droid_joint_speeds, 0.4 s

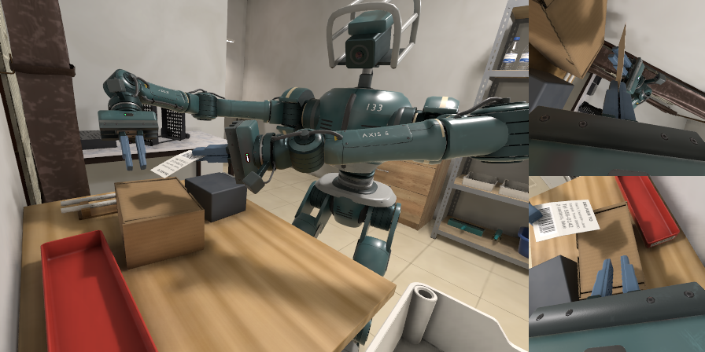R joints 89 50 -78 63 -58 74 -58, 613 -279 136, 27 65 -71, 92 -39 0, 14. L joints 97 17 -105 86 43 4 -24, 551 -154 171, 33 -93 -17, 25 -9 97, 1. Torso joints 258. Base. Camera 885 218 296, -80 -52 -31, -57 82 8

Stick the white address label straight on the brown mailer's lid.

[0.00, 0.00, 0.00, 0.01, 0.00, 0.00, 0.01, 0.87, -0.05, -0.45, -0.30, -0.73, -0.05, 0.50, 0.20, 0.95, 0.000, 0.000, 0.000, 0.000]
